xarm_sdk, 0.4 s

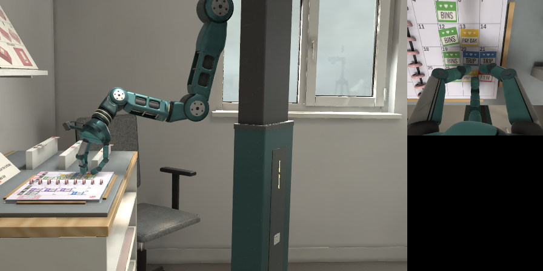R 326 356 902, 18 13 -98, 12 -99 -11, 20, tips 0 -18 152, 16 9 153, -16 9 152. Base. Camera -799 1478 1205, 52 -84 -12, -85 -53 2
arm.set_servo_cartesian([325.7, 355.6, 902.1, -173.5, -10.9, 5.4])
arm.set_gripper_position(117)
arm.move_thumb(0.0, -18.0, 152.1)
arm.move_index(16.1, 9.3, 152.7)
arm.move_middle(-16.2, 9.4, 152.4)
base.move(0.0, 0.0, 0.0)

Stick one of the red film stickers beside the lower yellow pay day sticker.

arm.set_servo_cartesian([326.8, 353.5, 898.6, -173.4, -10.9, 5.5])
arm.set_gripper_position(118)
arm.move_thumb(0.0, -17.8, 152.0)
arm.move_index(16.0, 8.8, 152.6)
arm.move_middle(-15.7, 9.3, 152.7)
base.move(0.1, 0.0, 0.0)
